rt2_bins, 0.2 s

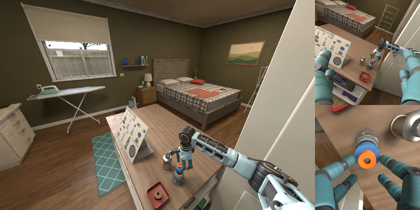R 450 -356 940, 0 0 -100, 97 -25 0, 37, tips 19 -27 131, 19 27 131, -19 26 131, -19 -26 131. L 379 183 1380, 41 -87 -27, -83 -48 28, 112, tips 19 66 131, 19 -66 131, -19 -66 131, -19 66 131. Base. Camera 137 -40 1517, 82 -39 -42, -43 -90 0

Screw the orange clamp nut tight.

0 134 129 128 129 128 213 170 128 128 128 128 128 128 128 128 128 128 128 128 128 128 128 128 128 128 0 128 128 128 128 128 128 128 128 128 128 128 128 128 128 128
